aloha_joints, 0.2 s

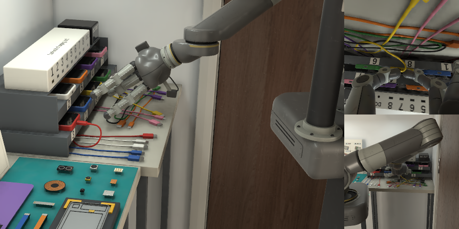R joints 11 65 72 129 -164 40 -8, 410 524 911, 29 79 -54, -95 32 -4, 4, tips 0 -14 159, 30 125 157, 0 13 161, -30 125 156. Torso joints 709. Base. Camera -944 607 1415, 90 -17 -39, -17 -99 4
[0.196, 1.133, 1.251, 2.244, -2.855, 0.705, -0.143, 0.03, 0.000, -0.014, 0.159, 0.030, 0.125, 0.157, 0.000, 0.013, 0.161, -0.030, 0.125, 0.156, 0.709, 0.000, 0.000, 0.000]

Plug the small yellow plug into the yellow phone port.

[0.189, 1.131, 1.248, 2.237, -2.849, 0.703, -0.144, 0.00, 0.000, -0.007, 0.155, 0.030, 0.122, 0.160, 0.000, 0.004, 0.156, -0.030, 0.122, 0.159, 0.709, 0.000, 0.000, 0.000]
